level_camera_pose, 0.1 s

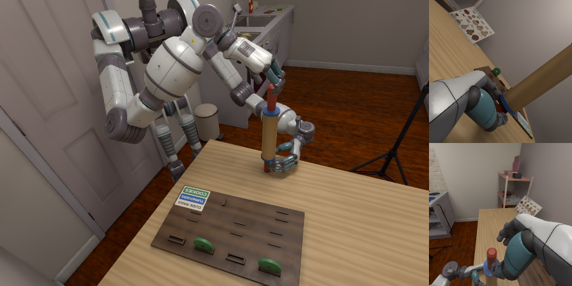R 131 335 674, 35 89 28, 60 1 -80, 56, tips 22 20 153, 34 96 155, 9 96 155. L 160 704 698, -97 11 -20, -20 0 98, 23, tips 21 -36 153, 29 -79 155, 6 -80 155. Base. Camera 773, -7 64 77, 99 11 0
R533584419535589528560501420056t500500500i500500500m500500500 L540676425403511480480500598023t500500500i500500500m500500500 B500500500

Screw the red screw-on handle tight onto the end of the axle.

R535583419519595526579501439056 L540676425403511480480499598008t503464486i500524490m501512495
